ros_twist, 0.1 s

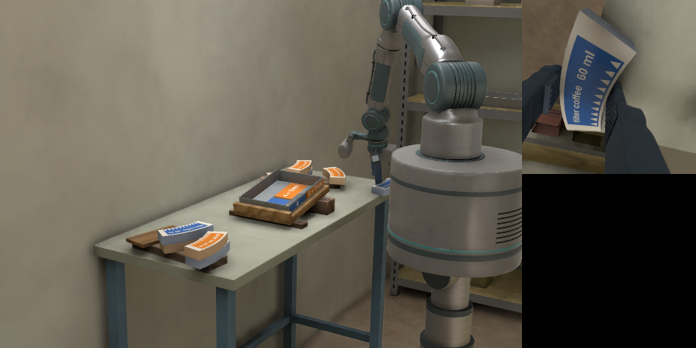R 537 -310 17, 9 -25 -96, 95 32 0, 53. Camera -1168 1606 704, 75 -61 -25, -63 -77 1

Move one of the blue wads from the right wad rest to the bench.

twist: {linear: {x: 0.000, y: 0.000, z: 0.000}, angular: {x: 0.00, y: 0.00, z: 0.00}}
gripper: {position: 0.068}
